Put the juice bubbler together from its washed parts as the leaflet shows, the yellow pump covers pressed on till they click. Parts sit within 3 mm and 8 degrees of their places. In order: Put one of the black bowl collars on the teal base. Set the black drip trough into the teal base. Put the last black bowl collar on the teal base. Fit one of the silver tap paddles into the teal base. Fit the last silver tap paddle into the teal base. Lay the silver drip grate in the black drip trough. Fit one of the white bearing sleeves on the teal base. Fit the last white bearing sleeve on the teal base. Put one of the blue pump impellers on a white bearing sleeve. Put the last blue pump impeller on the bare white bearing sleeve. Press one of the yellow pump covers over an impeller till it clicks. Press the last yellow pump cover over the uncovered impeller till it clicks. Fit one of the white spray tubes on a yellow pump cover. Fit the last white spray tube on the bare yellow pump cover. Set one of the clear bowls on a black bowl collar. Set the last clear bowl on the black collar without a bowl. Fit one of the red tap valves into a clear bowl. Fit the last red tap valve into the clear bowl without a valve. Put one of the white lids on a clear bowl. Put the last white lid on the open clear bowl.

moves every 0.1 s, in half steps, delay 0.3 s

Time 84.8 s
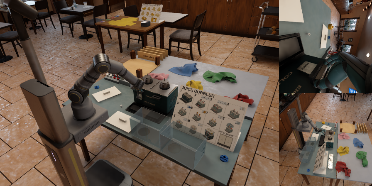C533 R485709578543572555419504559050t513506605i517569605m503569605e441617507

Rt500498500i501507500
Rt500501500i501502500
Ri500499500
Rm501500500
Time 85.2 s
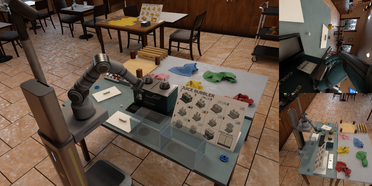C533 R485709578543572555419504559060t513502605i517576605m503574605e441617507

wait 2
R500484500
R497464506
R489442525
R476432552t500501500i500499500
R462440582502500500500t500504500i500496500m500498500
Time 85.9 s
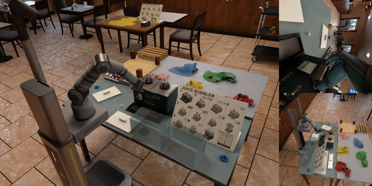C533 R485707577543572555419504559059t513503605i518575605m504575605e440615507

R452456605t500501500i500499500m500499500
R446480617t500505500i500496500m500497500e500500534
R444498622502498500500t500499500i500502500m500501500
R444512622m500501500
